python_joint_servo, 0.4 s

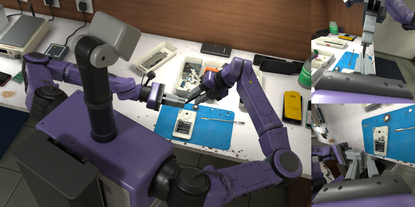R joints 74 38 112 97 83 99 1, 465 -32 175, -27 58 -76, 33 -69 -64, 26. L joints 60 62 94 128 -1 4 65, 448 8 140, 42 -89 -17, -90 -43 0, 4. Torso joints 613. Base. Camera -346 -445 1165, 54 39 -75, 58 -81 0
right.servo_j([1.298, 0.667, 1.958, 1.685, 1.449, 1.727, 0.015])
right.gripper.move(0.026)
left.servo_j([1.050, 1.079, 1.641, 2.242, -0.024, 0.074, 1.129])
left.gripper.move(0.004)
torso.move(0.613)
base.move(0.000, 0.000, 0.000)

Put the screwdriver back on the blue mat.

right.servo_j([1.388, 0.771, 1.965, 1.640, 1.497, 1.875, -0.132])
right.gripper.move(0.029)
left.servo_j([1.088, 1.073, 1.609, 2.240, -0.013, 0.089, 1.128])
left.gripper.move(0.002)
